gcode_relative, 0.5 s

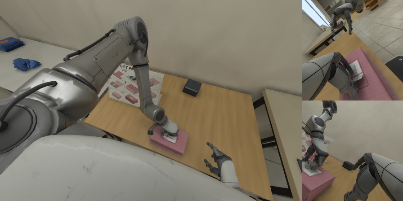R 279 -221 131, 54 35 -77, 79 12 60, 52, tips 11 4 134, 16 97 136, 7 47 80, -11 44 72. L 323 -9 59, 1 7 -100, -7 99 7, 13, tips 16 -29 122, 18 -68 124, 7 -48 73, -11 -44 67. Base. Head 21 56. Camera 120 24 708, 52 20 -83, 36 -93 0

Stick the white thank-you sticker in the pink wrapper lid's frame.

T1 G91 G1 X0.0 Y-0.5 Z-0.1 A0.0 B0.0 C0.0 S51.5
T2 G91 G1 X0.5 Y2.1 Z-2.0 A9.0 B-0.6 C0.0 S4.1
T2 M100 (thumb) 1.3 -12.5 -2.4
T2 M100 (index) 1.8 9.7 -4.1
T2 M100 (middle) 0.5 0.9 0.3
T2 M100 (ring) 0.0 0.1 -0.6
